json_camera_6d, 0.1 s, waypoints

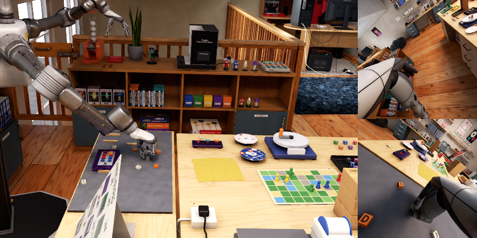R -137 167 1648, 3 93 38, 100 -2 -3, 4, tips 16 35 134, 17 62 135, 7 47 79, -11 44 70. L -361 -489 2150, -4 93 37, -93 10 -35, 104, tips 9 10 133, 25 -112 135, 6 -113 135, -11 -113 131. Base. Camera 804, 4 -93 -37
{"right": {"position": [-0.137, 0.167, 1.648], "rotation": [0.020, -0.379, 0.925, 0.999, -0.022, -0.030], "gripper": 0.004, "thumb": [0.016, 0.035, 0.134], "index": [0.017, 0.062, 0.135], "middle": [0.007, 0.047, 0.079], "ring": [-0.011, 0.044, 0.070]}, "left": {"position": [-0.361, -0.489, 2.150], "rotation": [0.367, 0.362, -0.857, -0.929, 0.105, -0.354], "gripper": 0.104, "thumb": [0.009, 0.010, 0.133], "index": [0.025, -0.112, 0.135], "middle": [0.006, -0.113, 0.135], "ring": [-0.011, -0.113, 0.131]}, "base": [0.000, 0.000, 0.000]}

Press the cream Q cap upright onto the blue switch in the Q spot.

{"right": {"position": [-0.137, 0.154, 1.643], "rotation": [0.020, -0.379, 0.925, 0.999, -0.022, -0.030], "gripper": 0.000, "thumb": [0.017, 0.047, 0.131], "index": [0.019, 0.052, 0.132], "middle": [0.007, 0.047, 0.074], "ring": [-0.011, 0.044, 0.066]}, "left": {"position": [-0.361, -0.489, 2.150], "rotation": [0.367, 0.361, -0.857, -0.929, 0.106, -0.354], "gripper": 0.104, "thumb": [0.009, 0.010, 0.133], "index": [0.025, -0.112, 0.135], "middle": [0.006, -0.113, 0.135], "ring": [-0.011, -0.113, 0.131]}, "base": [0.000, 0.000, 0.000]}
